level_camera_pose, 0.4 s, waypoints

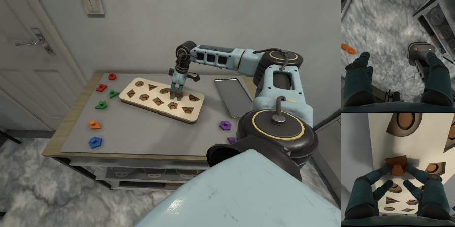R 26 482 536, -17 99 4, -21 0 -98, 31, tips 18 -24 131, 19 23 131, -19 19 130, -19 -19 130. L -532 298 -124, 0 100 0, 73 0 68, 112, tips 19 66 131, 19 -66 131, -19 -66 131, -19 66 131. Base. Head -43 51. Camera 545, 0 78 63, 100 0 0
R507620384483599504479500402031t500500500i500500500m500500500r500500500 L367575219500600500573500568112t500500500i500500500m500500500r500500500 B500500500 E500500

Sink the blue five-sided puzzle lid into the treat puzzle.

R506614384483599504479500402030t500501500m500503501r500497501
